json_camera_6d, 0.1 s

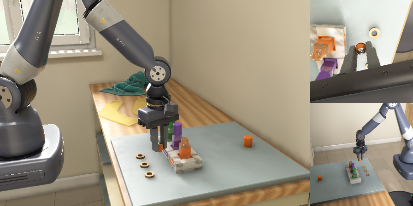R 13 125 868, 3 95 31, -81 20 -55, 20. Base. Camera 497, -2 -95 -31
{"arm": {"position": [0.013, 0.125, 0.868], "rotation": [0.586, 0.237, -0.775, -0.810, 0.203, -0.550], "gripper": 0.020}, "base": [0.000, 0.000, 0.000]}

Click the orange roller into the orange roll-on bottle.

{"arm": {"position": [0.060, 0.083, 0.880], "rotation": [0.668, 0.216, -0.713, -0.744, 0.226, -0.629], "gripper": 0.000}, "base": [0.000, 0.000, 0.000]}
